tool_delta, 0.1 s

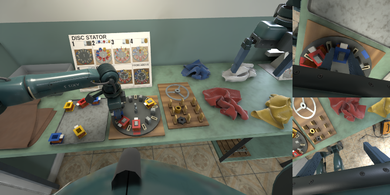R 325 212 317, 0 100 0, 99 0 -14, 110. L -127 459 347, 0 100 1, -25 0 97, 35. Base. Camera 510, 0 72 69, 100 0 0

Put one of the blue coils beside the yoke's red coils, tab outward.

L500500500500500500513 B500500500
